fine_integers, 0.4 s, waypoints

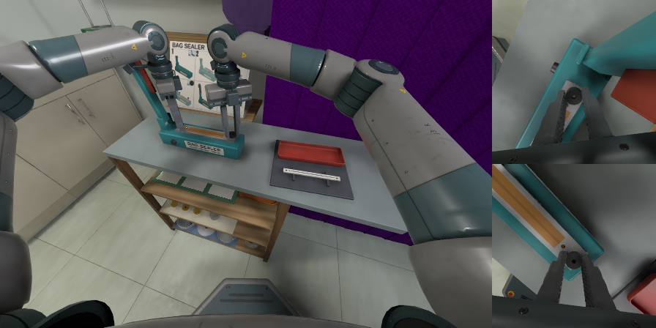R 615 58 94, 0 0 -100, 37 -93 0, 25. L 676 265 93, 0 0 -100, 93 37 0, 25. Base. Camera 136 3 448, 68 1 -74, 1 -100 0
61483,5830,9414,-30852,-5908,29,2530,67573,26494,9350,-17674,-25913,15,2534,0,0,0

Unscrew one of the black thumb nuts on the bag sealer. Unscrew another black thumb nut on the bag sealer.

61411,5799,9405,-31412,-687,52,4030,67530,26518,9440,-21776,-22556,-12,4034,0,-3,0
